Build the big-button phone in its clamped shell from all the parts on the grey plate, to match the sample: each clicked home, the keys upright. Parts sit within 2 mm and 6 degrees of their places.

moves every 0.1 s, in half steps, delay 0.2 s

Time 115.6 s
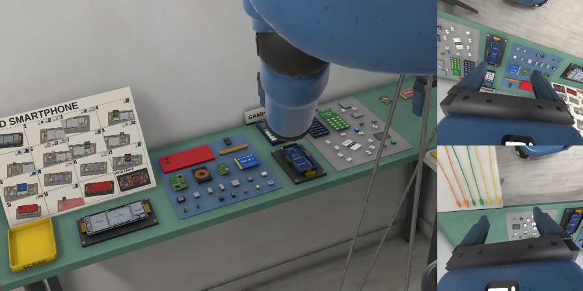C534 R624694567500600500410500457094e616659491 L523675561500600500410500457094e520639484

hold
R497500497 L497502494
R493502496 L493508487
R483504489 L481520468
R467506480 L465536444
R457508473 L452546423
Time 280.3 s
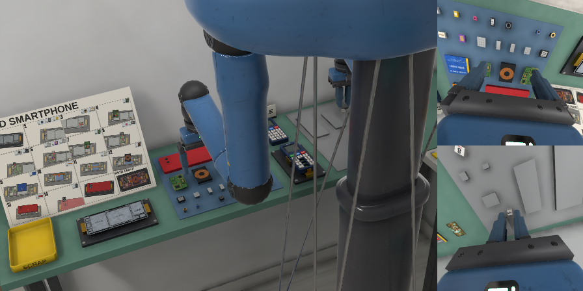C534 R582735647500600500401500484019e593678568 L467724563500600500406500467094e498685492

hold
hold
hold
R500510500500496500500
R500520500500494500500
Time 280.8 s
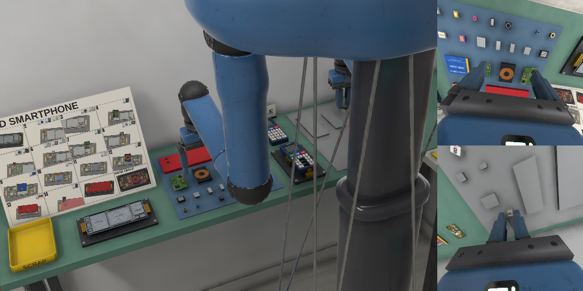C534 R582736647500600500401500485019e593678568 L467724563500600500406500467094e498685492

R500520500
R500514500
hold
hold
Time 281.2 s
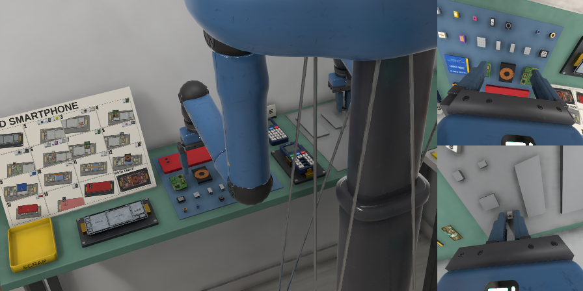C534 R582739647500600500402500482019e593677568 L467724563500600500406500467094e498685492

R500500500500500500488
hold
hold
hold
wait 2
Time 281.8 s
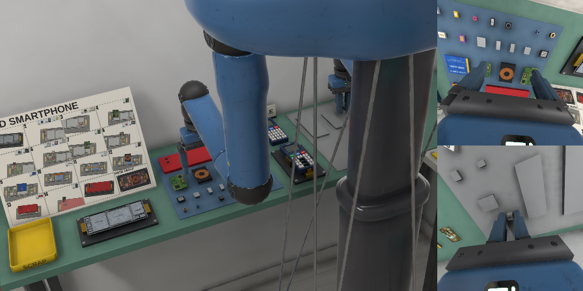C534 R582740647500600500402500482013e593677568 L467724563500600500406500467094e498685492

hold
R500500500500500500496
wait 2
R499478499
R497458497500498500500
R491452483500488500500
R481456465499476501500
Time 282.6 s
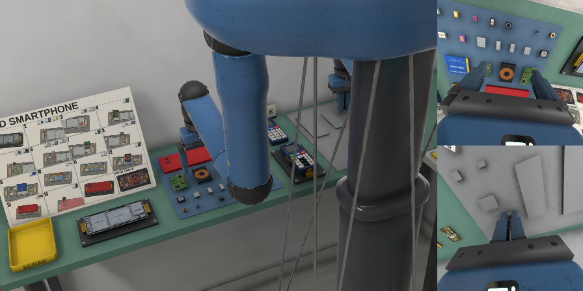C534 R582739647500600500402500482010e593678568 L467724563500600500406500467094e498685492

R463468437499458501500
R447482414500440500500
R440494398500430500500
R437498393499426499500
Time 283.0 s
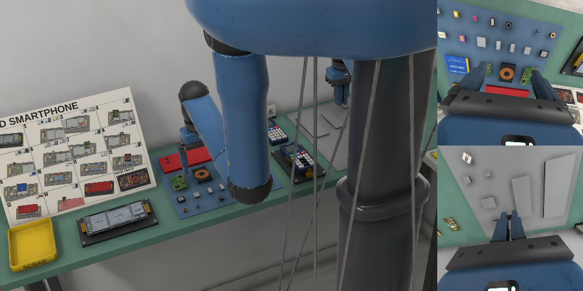C534 R577729639500600500407500464010e592680561 L467724563500600500406500467094e498685492

R435500391499424499500
R434502393499424501500
R435502391499424501500
R435502391499424501500
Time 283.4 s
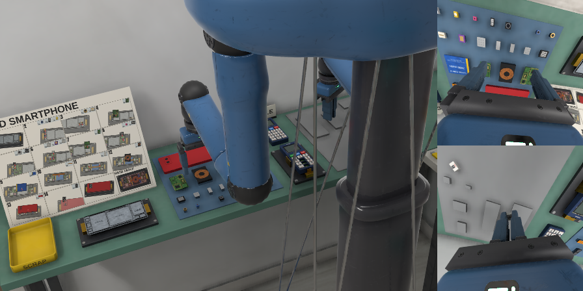C534 R563728616501600501440501420010e593684543 L467724563500600500406500467094e498685492

R435502391497426500500
R435504394497428500500
R443508407499434501500
R454510426499446501500
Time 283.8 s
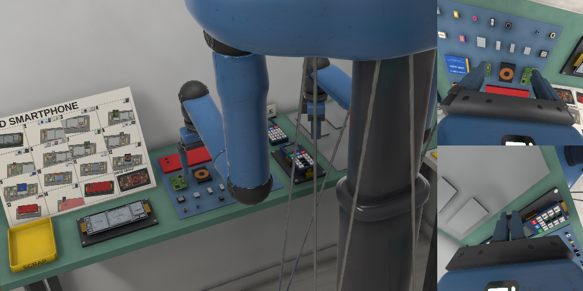C534 R549728592501600501493501400010e598685531 L467724563500600500406500467094e498685492

R472510454499468501500
R487510479499486501500
hold
hold
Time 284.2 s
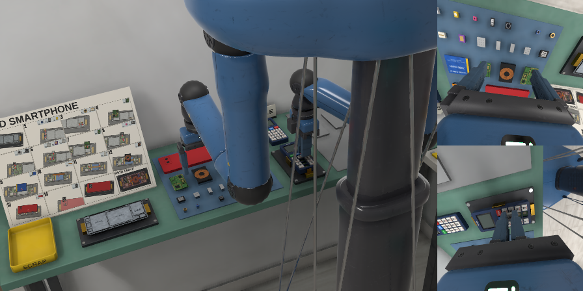C534 R539730576500600501531500405010e602685528 L467724563500600500406500467094e498685492

hold
hold
hold
R494500497
R491502495
